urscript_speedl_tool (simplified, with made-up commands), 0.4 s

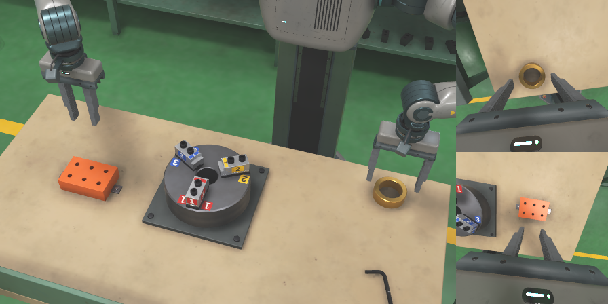R -344 944 960, 0 100 0, -95 0 30, 44. L 392 1076 869, 0 100 0, -95 0 31, 102. Base. Camera 1137, -1 75 67, 100 1 0

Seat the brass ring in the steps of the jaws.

right: speedl(in_tool([0.000, 0.000, 0.000, 0.00, 0.00, 0.00]), a=5)
right: rq_move(168)
left: speedl(in_tool([0.000, 0.002, 0.084, 0.00, 0.00, 0.00]), a=5)
left: rq_move(51)
set_base([0.000, 0.000, 0.000])
